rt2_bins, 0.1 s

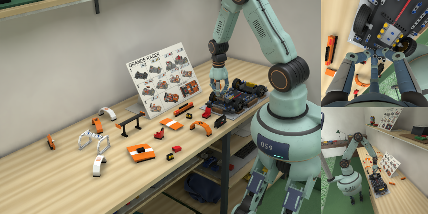R -114 -392 95, -4 1 -100, 0 100 1, 7, tips 0 -10 147, 11 6 146, -10 5 147. Base. Camera 1341 630 928, -63 -63 -45, -68 73 -5

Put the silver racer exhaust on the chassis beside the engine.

0 127 128 127 128 128 128 255 128 127 128 129 129 128 127 128 128 128 128 128
